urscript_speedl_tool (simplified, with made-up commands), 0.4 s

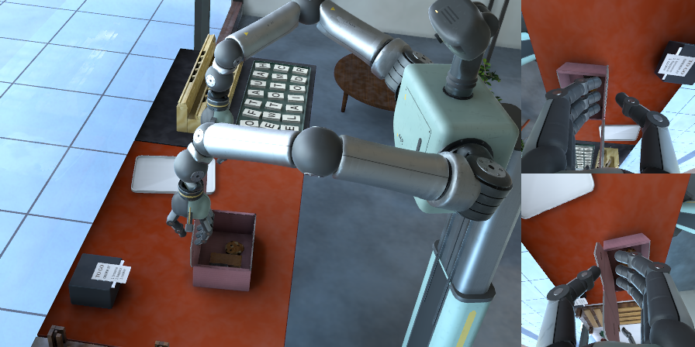R -46 1093 1518, -1 99 -14, 98 -2 -18, 21, tips 0 -20 145, 23 19 146, 0 19 147, -23 19 147. L -88 1107 1196, 0 99 13, -100 0 4, 22, tips 0 20 145, 23 -19 147, 0 -19 147, -23 -19 147. Base. Camera 1344, 5 60 80, 100 -8 0

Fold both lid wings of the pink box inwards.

right: speedl(in_tool([-0.012, -0.034, 0.037, 0.00, 0.01, -0.26]), a=5)
right: rq_move(211)
right: set_thumb([0.000, 0.000, 0.000])
right: set_index([0.000, 0.000, 0.000])
right: set_middle([0.000, 0.000, 0.000])
right: set_ring([0.000, 0.000, 0.000])
left: speedl(in_tool([-0.001, -0.001, -0.001, 0.00, 0.00, 0.00]), a=5)
left: rq_move(210)
left: set_thumb([0.000, 0.000, 0.000])
left: set_index([0.000, 0.000, 0.000])
left: set_middle([0.000, 0.000, 0.000])
left: set_ring([0.000, 0.000, 0.000])
set_base([0.000, 0.000, 0.000])
